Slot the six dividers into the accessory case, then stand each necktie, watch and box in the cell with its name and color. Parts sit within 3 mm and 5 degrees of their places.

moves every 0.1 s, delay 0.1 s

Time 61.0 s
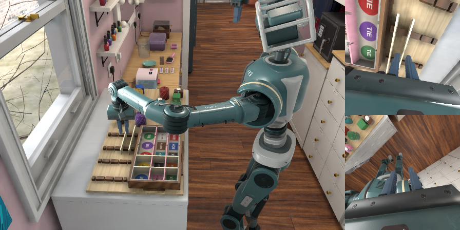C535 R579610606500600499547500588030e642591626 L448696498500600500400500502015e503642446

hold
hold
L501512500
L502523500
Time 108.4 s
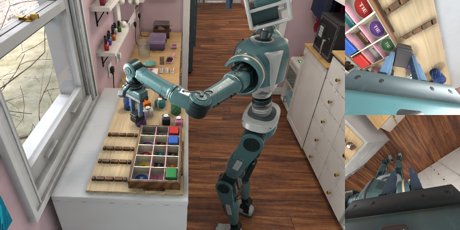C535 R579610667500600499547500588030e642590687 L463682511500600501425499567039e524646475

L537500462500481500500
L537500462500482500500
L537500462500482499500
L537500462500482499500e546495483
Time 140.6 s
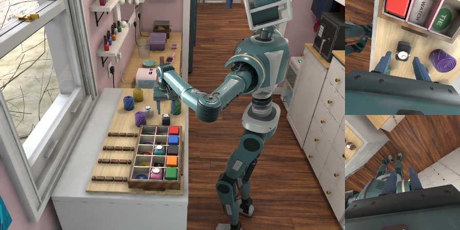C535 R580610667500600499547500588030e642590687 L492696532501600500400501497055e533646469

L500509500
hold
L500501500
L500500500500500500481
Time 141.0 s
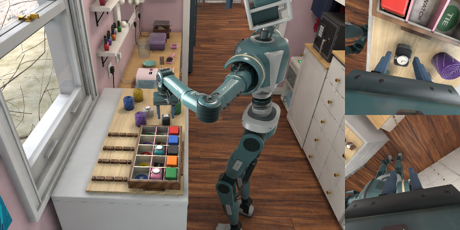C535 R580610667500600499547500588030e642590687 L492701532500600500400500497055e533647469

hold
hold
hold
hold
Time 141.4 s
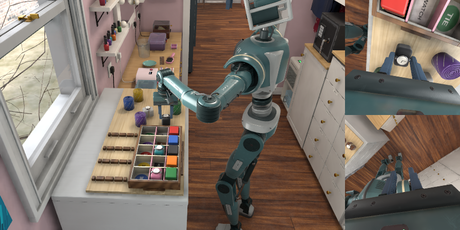C535 R580610667500600499547500588030e642590687 L492701532500600500400500497040e533647468

hold
L500498500500500500495
L500487500
L500474499
L499464491
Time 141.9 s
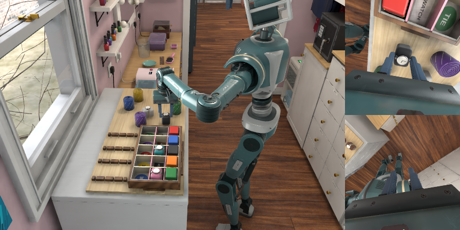C535 R579610666500600499547500588030e642590687 L492697532500600500400500497040e533646469

L499460481500501500500
L498469467
L497482455500502500500
L496492449
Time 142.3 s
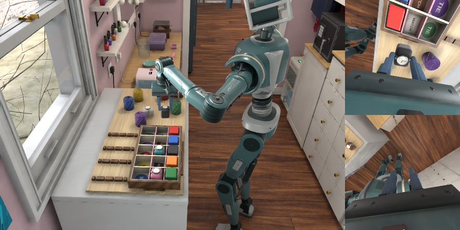C535 R580610667500600499547500588030e642590687 L491683521500600500400500498040e537645466

L496497448500502500500e529501486
L496500448
L496500448499501500500
L496500448499502500500
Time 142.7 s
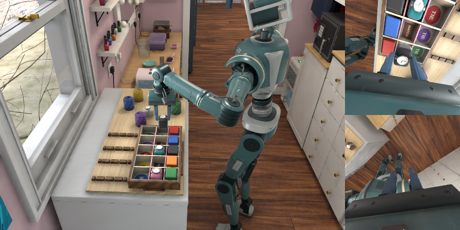C535 R580610667500600499547500588030e642590687 L490682499501600500400501500040e550644460

L496499448
L496499448500502501500
L496500448e511502497
L496502448499501500500
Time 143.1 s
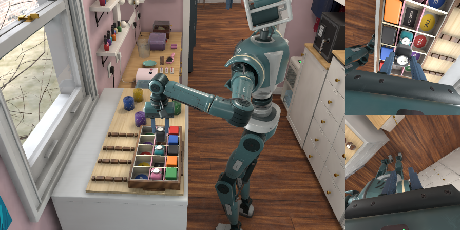C535 R580610667500600499547500588030e642590687 L488681476500600500400500503040e558643457

L497504452499502500500
L498507463
L498509476
L498506489
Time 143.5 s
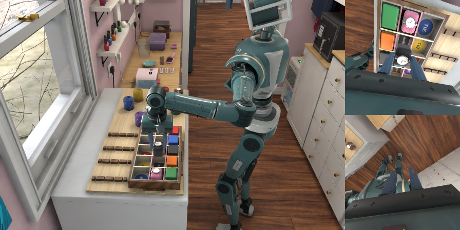C535 R580610666500600499547500588030e642590687 L486684458500600500400500505040e560643457

L499502497
hold
hold
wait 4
L500511501
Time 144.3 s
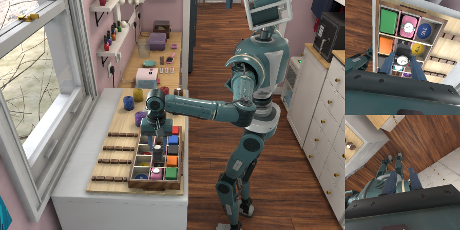C535 R580610667500600499547500588030e642590687 L486685456500600500400500505040e560643457

L500523501501501500500
L500528500
L500526500e501505499
L500519500e499503500
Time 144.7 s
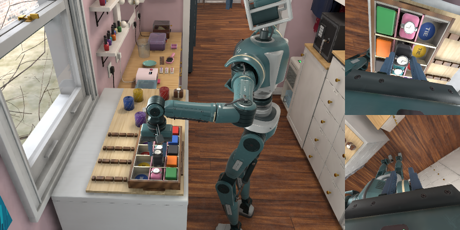C535 R580610666500600499547500588030e642590687 L486693456501600500400500506040e561643457

L500512500e499500500
L500506500
L500502500500500500510
L500500500500500500504
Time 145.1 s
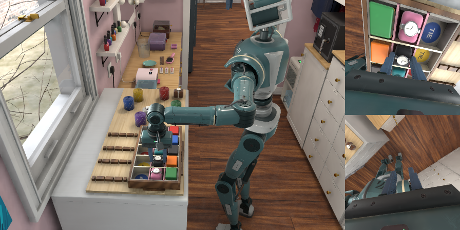C535 R580610667500600499547500588030e642591687 L486699457500600500400500506040e561644457

hold
L500496500
L500491500
L501482501500501500500
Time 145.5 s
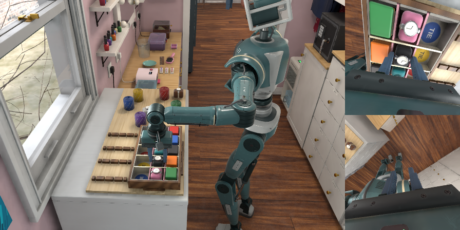C535 R580610667500600499547500588030e642591687 L486699457500600501400500506044e561644457

L501475506500504500500
L504477523500509500500
L506484541500514500511e499501500
L508491550500516500500e498503500
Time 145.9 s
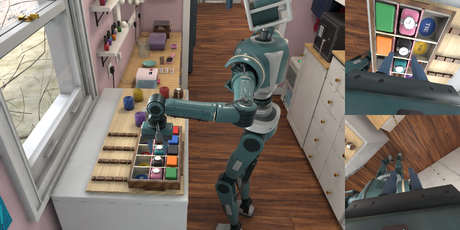C535 R580610666500600500547500588030e642590687 L487690461500600501401500512044e562643457

L508496551500516500500e495502501
L508500552500516500500e493502501
L508501552500516499500
L508500553500517499500
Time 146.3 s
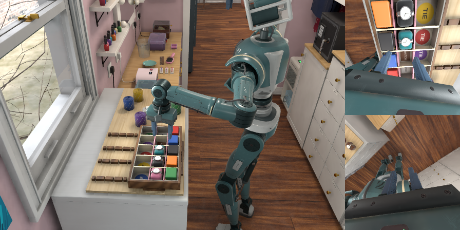C535 R580610667500600500547500588030e642590687 L490687482500600500407500536055e560644457

L508500552501517500500
L508500552501516500500
L508500552501516500500
L508500552500516500500
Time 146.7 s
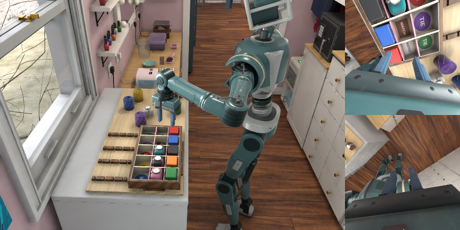C535 R580610667500600500547500588030e642590687 L494687505500600500418500558055e552644459

L508500552500516500500
L508500551501516500500
L508501551501516499500
L508501552500517499500
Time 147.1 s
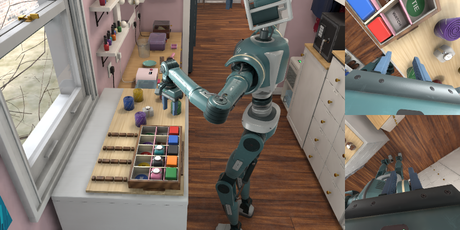C535 R580610667500600500547500588030e642590687 L498687528500600500434500576055e538645465

L508500552500517500500
Re499500500 L508499552501516500500e462500534
L508500552501516500500e463498538
L507500552501516500500e465500542
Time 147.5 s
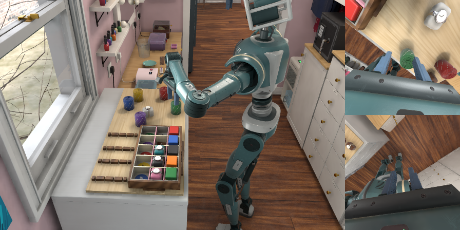C535 R579610667500600500547500588030e642590687 L501687550500600500455501589055e521646479

L507500552501516500500e467501545
L508500552500516500500e471501548
L508500552500516500500e474500550
L508501550501516500500e480499549
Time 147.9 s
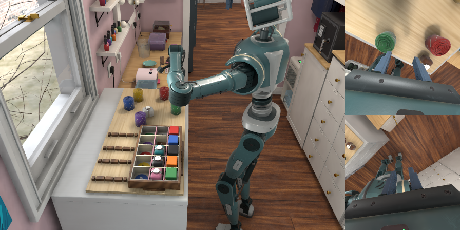C535 R579610666500600500547500588030e642590687 L505687573500600500478501598055e507646499

L507503547501515500500
L506506537501512500500
L504509525501509500500
L502506512
